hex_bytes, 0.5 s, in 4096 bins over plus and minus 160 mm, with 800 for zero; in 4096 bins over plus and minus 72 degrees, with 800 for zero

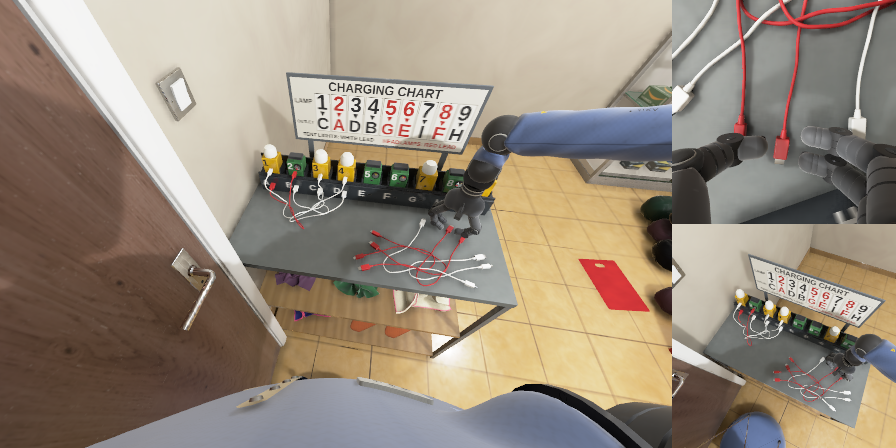R 387 691 521, 0 100 0, -80 0 60, 33, tips 0 -29 159, 15 27 160, -15 27 160. Base. Camera 710, 0 79 62, 100 1 0

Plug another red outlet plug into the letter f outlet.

7F17EA8B5800800800D368008407EE8007CA8038007D7802800800800
